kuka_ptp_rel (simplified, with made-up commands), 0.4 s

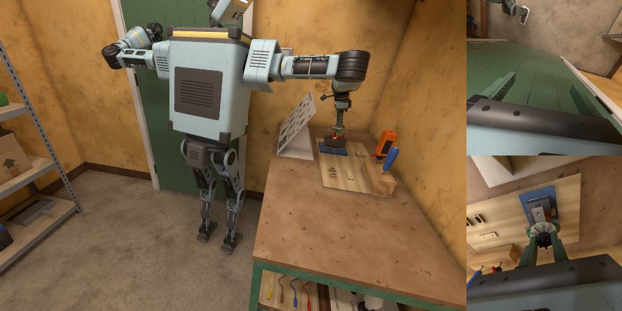R joints 72 107 -79 116 -101 70 -88, 262 -597 175, 5 -18 -98, 98 20 1, 27. L joints 106 113 -66 127 -74 113 -148, 191 517 367, 1 0 -100, -26 96 0, 110. Torso joints 500. Base. Camera -931 -560 602, 77 37 -52, 45 -90 1

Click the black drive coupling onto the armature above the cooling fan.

R: PTP_REL {A1 0.33, A2 0.79, A3 1.12, A4 0.76, A5 0.68, A6 1.20, A7 -0.26}
R: GRIP(0.0)
L: PTP_REL {A1 0.05, A2 0.23, A3 -0.07, A4 -0.10, A5 -0.05, A6 -0.06, A7 -0.33}
